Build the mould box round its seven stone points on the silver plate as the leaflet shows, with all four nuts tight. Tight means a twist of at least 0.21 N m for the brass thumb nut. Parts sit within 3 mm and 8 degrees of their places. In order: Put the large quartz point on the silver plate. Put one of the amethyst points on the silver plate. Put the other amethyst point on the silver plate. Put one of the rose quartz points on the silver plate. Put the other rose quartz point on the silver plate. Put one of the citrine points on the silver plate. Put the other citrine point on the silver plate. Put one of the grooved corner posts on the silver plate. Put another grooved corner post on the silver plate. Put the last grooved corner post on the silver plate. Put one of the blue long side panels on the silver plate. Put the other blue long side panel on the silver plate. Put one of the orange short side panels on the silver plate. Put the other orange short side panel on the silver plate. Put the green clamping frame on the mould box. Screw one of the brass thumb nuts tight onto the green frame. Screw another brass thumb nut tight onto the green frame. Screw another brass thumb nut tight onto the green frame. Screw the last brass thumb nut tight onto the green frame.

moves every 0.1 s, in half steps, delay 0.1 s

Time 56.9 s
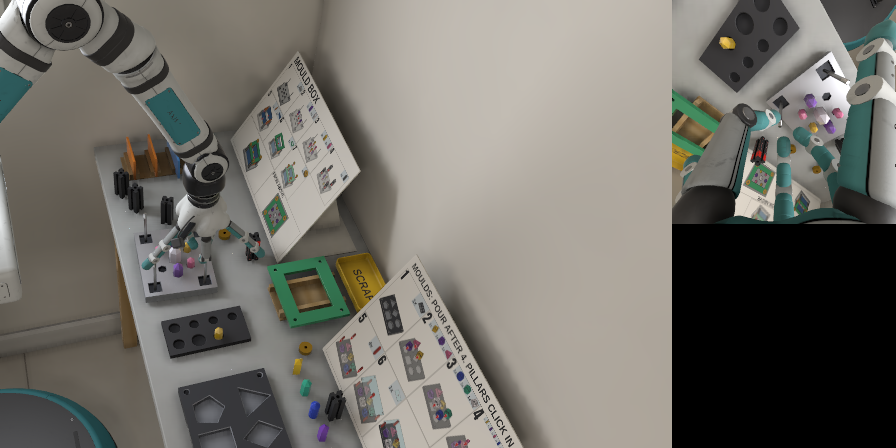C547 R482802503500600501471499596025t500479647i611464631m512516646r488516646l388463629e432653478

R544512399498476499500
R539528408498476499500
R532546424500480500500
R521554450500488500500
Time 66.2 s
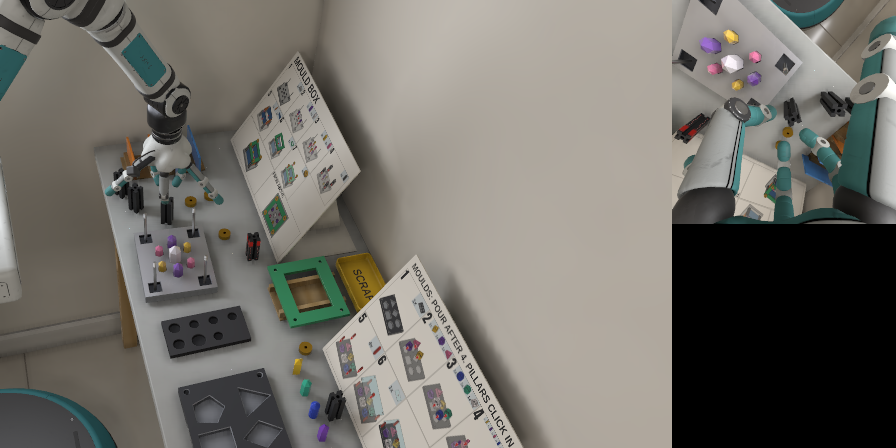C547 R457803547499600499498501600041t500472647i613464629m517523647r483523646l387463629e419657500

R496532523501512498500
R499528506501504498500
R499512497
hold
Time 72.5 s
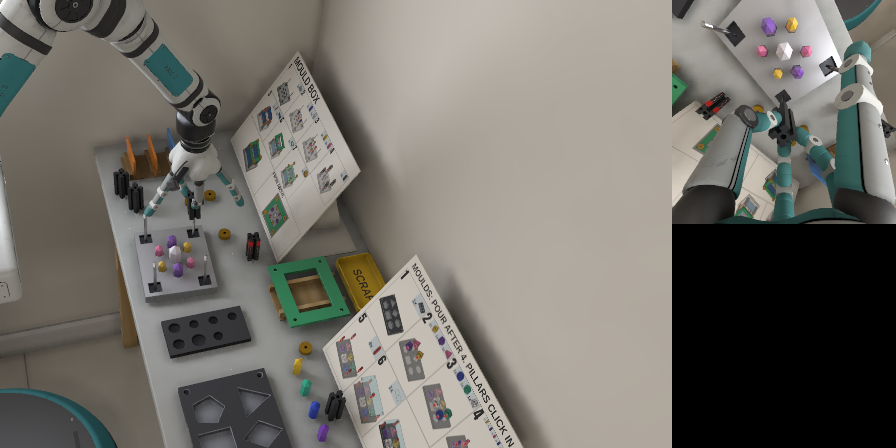C547 R472802540500600500469500595022t500481646i598468641m511515646r489516646l407470643e426659496

R497550496
R497538496
R497526496
R497518496m497486493l502500501
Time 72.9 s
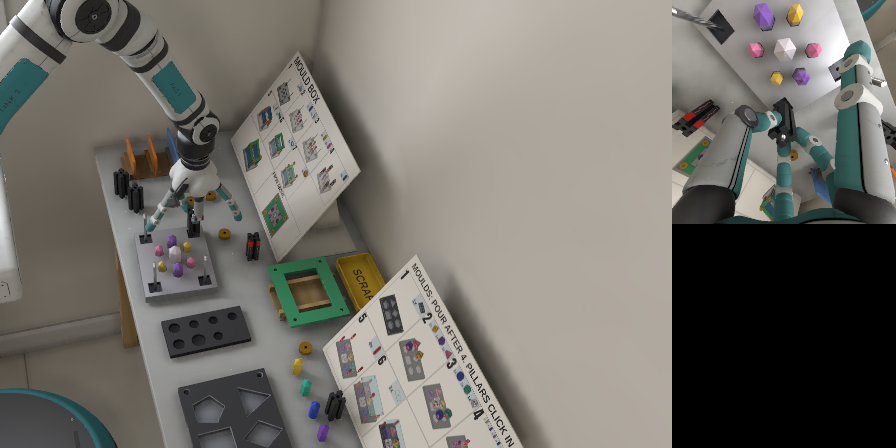C547 R472813540500600500469500595022t500481646i598468641m510515646r489516646l409471644e431665501

R497516496
R497510496
R497504496
hold
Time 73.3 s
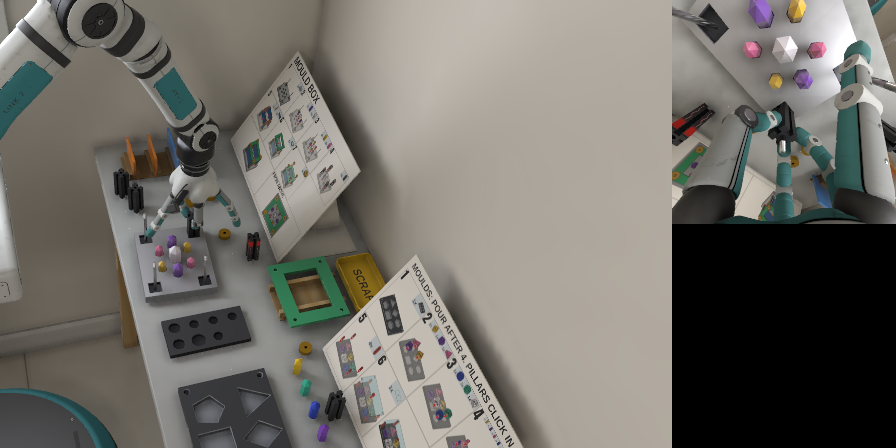C547 R472817540500600500469500595022t500481646i598468641m510515646r489516646l411471645e432668502

hold
Rt500512494i501500499m496490495r503491496
Rt500504498i501500500m499496499r501497499
Rt500499500m501500500r500501500
Rm501500500
Rt500499500m501500500r500500499
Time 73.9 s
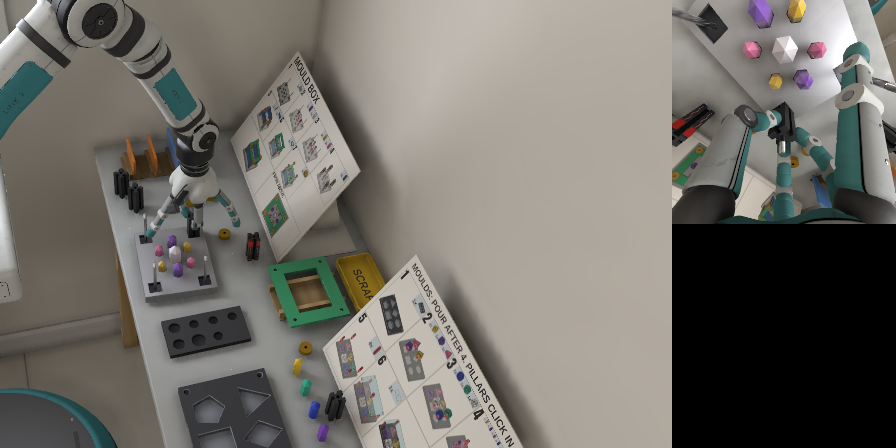C547 R472817540500600500469500595024t500480647i597468642m510516647r488516646l411471645e432668502

Ri499500501m501500500r499500500
Rt500497500i500500501m503502500r498502500
Rt500492499i505498497m506506499r495506500l492498496
Rt500491499i508498494m507507499r494508500l487496492
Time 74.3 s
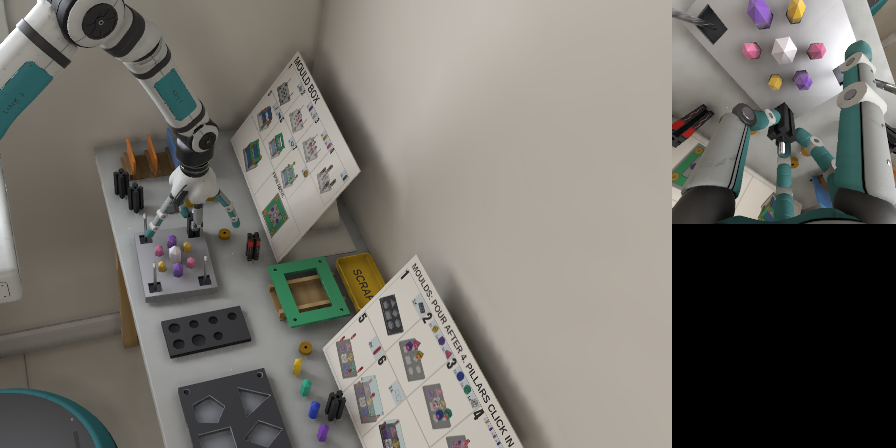C547 R472817540500600500469500595028t500478647i598468641m512518646r487518646l411471645e432668502

Rt500495500i509497493m505505500r496505500l487496492
Rm502502501r499502501l487496491
Ri508497493l491497494
R499494497l493498495
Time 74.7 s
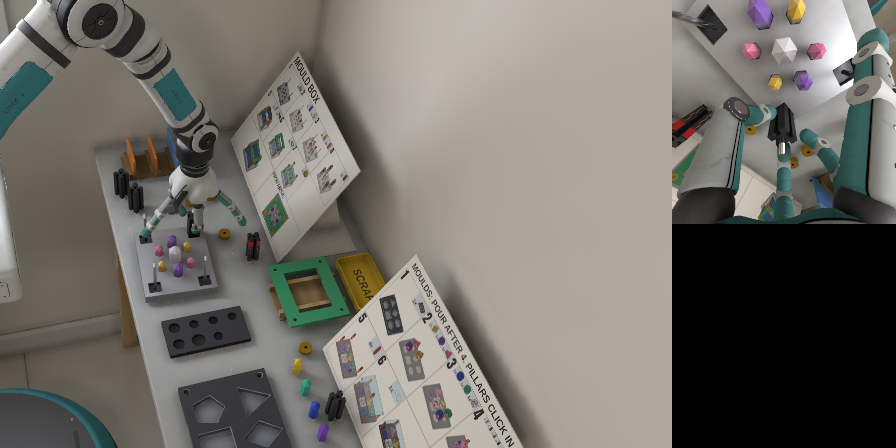C547 R472817540500600500469500595043t500471647i607465635m517523646r483524646l396466636e432668502

R499476497i505498495l494498496
R496456498500502500500r500499500l495498496
R482440508500506500500
R463438521500510500500i501500499
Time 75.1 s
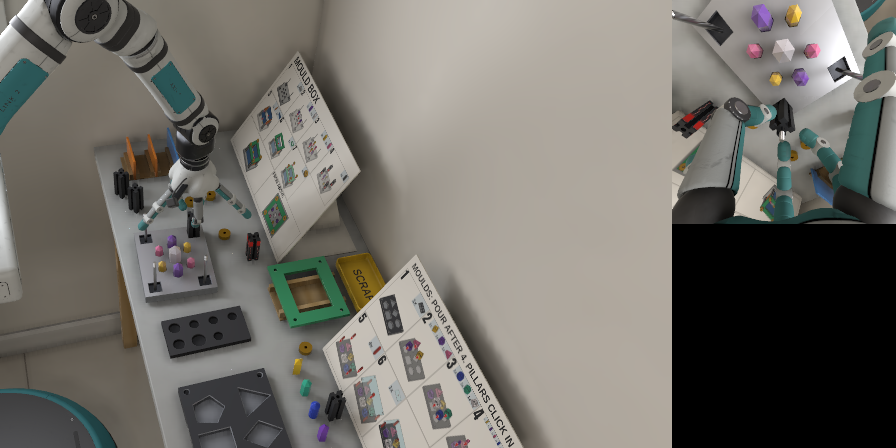C547 R471811540500600500471500596042t500471647i612463630m517523647r483523647l388464630e430665501

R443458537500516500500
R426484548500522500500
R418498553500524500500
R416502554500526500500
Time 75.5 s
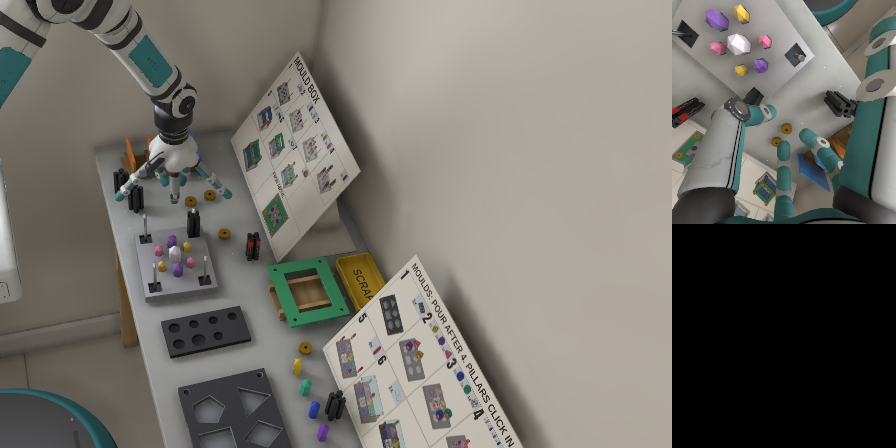C547 R458804550500600500484500599041t500471647i613463629m517523647r483523647l387463629e421659502

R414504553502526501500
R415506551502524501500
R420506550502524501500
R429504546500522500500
